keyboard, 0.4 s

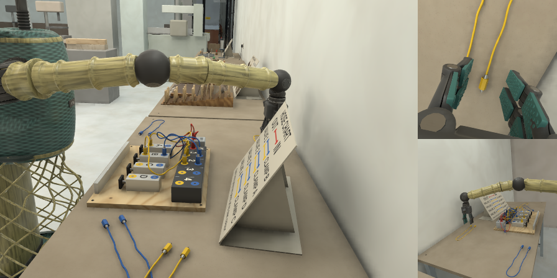R 265 435 1280, -1 100 6, 100 1 5, 54. Base. Camera 501, 1 33 94, 100 -3 0

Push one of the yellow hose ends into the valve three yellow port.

> f17 w1 q1 x24
